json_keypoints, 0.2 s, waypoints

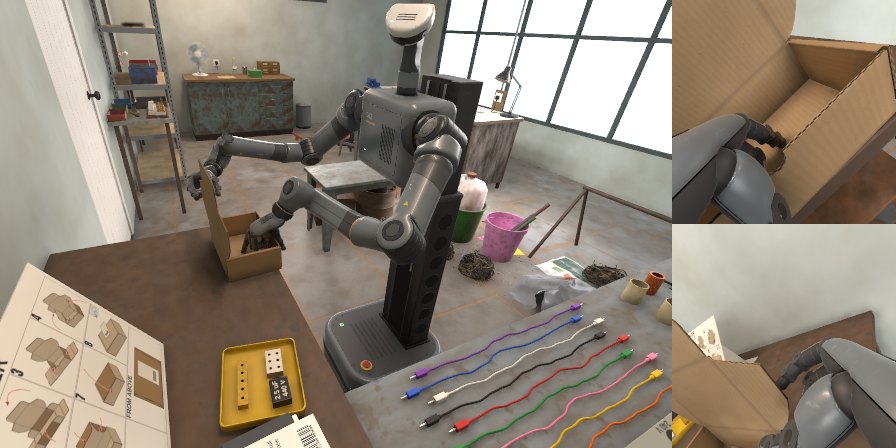R 635 -173 138, -15 93 -34, 99 15 -1, 31, tips 17 13 124, 26 79 125, 6 43 75, -13 40 67. L 506 9 14, -1 -1 -100, -99 12 0, 72, tips 17 13 122, 29 -107 123, 6 -44 75, -13 -40 67. Base. Camera 686 892 614, -38 -78 -49, -91 41 4
{"right": {"points": [652.6, -284.3, 179.5, 609.9, -176.9, 138.3, 660.4, -169.2, 138.0], "thumb": [16.7, 13.5, 123.5], "index": [26.4, 78.6, 124.8], "middle": [5.6, 43.4, 75.1], "ring": [-13.1, 40.3, 67.2]}, "left": {"points": [506.6, 10.6, 133.6, 460.3, 14.2, 13.8, 551.7, 3.4, 13.5], "thumb": [16.8, 13.2, 121.8], "index": [29.2, -106.8, 123.1], "middle": [5.6, -43.8, 75.0], "ring": [-13.1, -40.0, 66.6]}, "base": [0.0, 0.0, 0.000]}

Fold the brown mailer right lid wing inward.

{"right": {"points": [640.8, -282.3, 178.3, 598.2, -174.9, 137.2, 648.5, -167.2, 136.8], "thumb": [16.8, 14.2, 123.5], "index": [26.2, 79.0, 124.6], "middle": [5.6, 43.5, 75.4], "ring": [-13.3, 40.2, 66.6]}, "left": {"points": [510.0, 13.7, 125.6, 461.4, 16.1, 7.2, 550.0, 6.7, 4.2], "thumb": [16.7, 13.2, 122.1], "index": [28.2, -101.4, 125.0], "middle": [5.6, -43.9, 75.0], "ring": [-13.1, -40.0, 66.8]}, "base": [-0.1, 0.0, 0.000]}
